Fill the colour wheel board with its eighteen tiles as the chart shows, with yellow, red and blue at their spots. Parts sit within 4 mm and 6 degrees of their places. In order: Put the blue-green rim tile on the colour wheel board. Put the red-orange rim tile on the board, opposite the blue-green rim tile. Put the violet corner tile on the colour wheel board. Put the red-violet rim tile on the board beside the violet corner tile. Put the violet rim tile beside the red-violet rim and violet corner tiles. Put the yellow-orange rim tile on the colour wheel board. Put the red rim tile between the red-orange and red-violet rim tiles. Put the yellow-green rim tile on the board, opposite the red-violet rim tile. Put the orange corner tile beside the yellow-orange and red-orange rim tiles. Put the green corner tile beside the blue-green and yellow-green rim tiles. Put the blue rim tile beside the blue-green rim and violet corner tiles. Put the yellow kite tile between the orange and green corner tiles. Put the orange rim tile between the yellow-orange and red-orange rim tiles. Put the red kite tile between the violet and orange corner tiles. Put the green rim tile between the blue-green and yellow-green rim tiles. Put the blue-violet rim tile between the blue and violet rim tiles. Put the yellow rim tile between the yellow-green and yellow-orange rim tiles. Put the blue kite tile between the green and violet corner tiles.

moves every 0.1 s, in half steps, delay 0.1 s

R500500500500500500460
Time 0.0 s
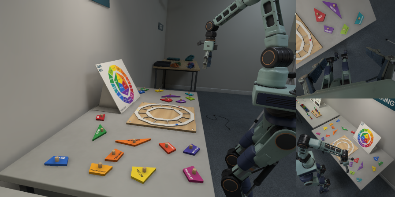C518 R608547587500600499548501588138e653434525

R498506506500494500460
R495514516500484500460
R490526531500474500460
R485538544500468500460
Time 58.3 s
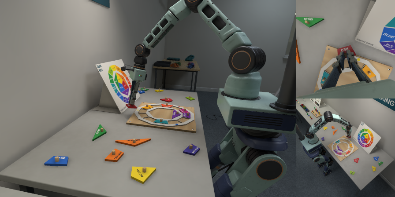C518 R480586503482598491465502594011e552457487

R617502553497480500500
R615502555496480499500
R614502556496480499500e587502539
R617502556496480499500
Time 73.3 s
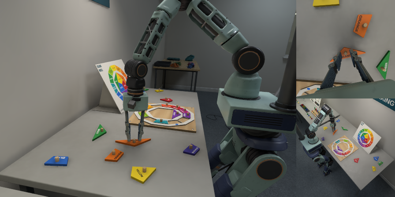C518 R488600427500600501401500484032e531460457

R500504500
hold
hold
hold
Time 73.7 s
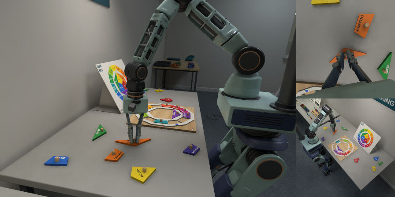C518 R488603427500600501401500483012e530461457

R500494500
R502468501
R502442504500504500500
R504434514500520500500
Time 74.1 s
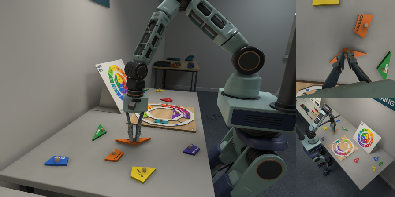C518 R488602427500600500401500483011e531459457

R510442529500538500500
R516462544501550498500
R520476558503558500500
R524490569504562498500
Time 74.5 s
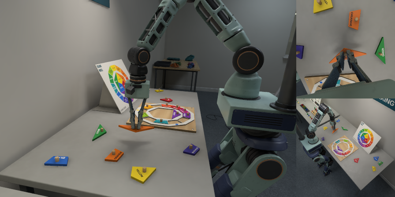C518 R490588433500600501400500509011e541450458

R525496577504564498500
R525500580503562497500
R525500580501562498500
R527500581504564498500
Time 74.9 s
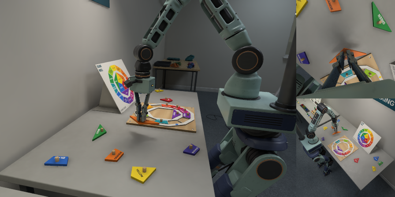C518 R495586447501600503412500548011e546447460

R527500581504564498500
R527500578503562497500
R527500578503562497500
R527500581503562497500
